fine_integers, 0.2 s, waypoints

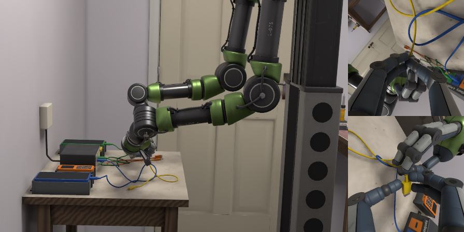R 444 -29 904, 10 82 -56, 48 45 75, 11, tips 0 -15 129, 12 12 130, -12 15 131. L 419 -16 916, -27 -86 -44, 85 1 -52, 0, tips 0 9 146, 12 -3 148, -12 -3 148. Base. Camera 393 1727 1347, -4 -98 -17, -100 3 3
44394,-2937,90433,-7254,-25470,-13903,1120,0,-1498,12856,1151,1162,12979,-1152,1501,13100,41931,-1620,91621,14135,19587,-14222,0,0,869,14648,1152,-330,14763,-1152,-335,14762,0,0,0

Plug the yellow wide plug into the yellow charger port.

44434,-2941,90536,-7259,-25469,-13899,0,0,-1229,12746,1152,1090,12925,-1152,1057,12920,41941,-1639,91633,14143,19594,-14224,0,0,1019,14547,1151,-833,14663,-1152,-787,14660,-6,-94,-2
